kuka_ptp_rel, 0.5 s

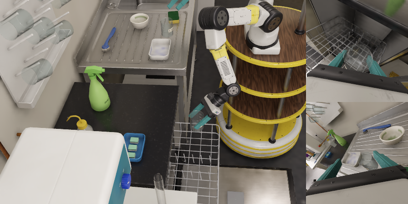R joints -5 13 -5 139 119 42 47, 571 0 1063, 63 64 -43, 52 -76 -38, 110. L joints 37 56 -34 125 138 64 20, 420 579 751, 68 31 -67, 42 -91 1, 70. Camera 333 1722 2091, 17 -68 -72, -98 -15 -9

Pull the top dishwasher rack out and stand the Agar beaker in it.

L: PTP_REL {A1 3.44, A2 16.47, A3 4.52, A4 -11.47, A5 7.70, A6 3.47, A7 -2.63}
L: GRIP(60.6)
